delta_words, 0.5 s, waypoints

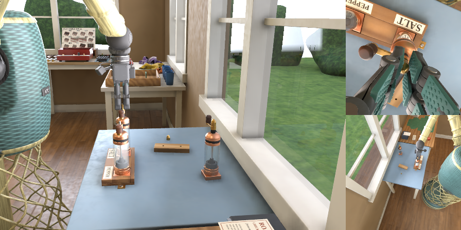R -178 296 1074, 0 100 0, -18 0 98, 11. Base. Camera 1310, 0 30 95, 100 -1 0

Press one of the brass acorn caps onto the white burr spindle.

R left 1 up 9 tipaway 0 close 11 B500500500
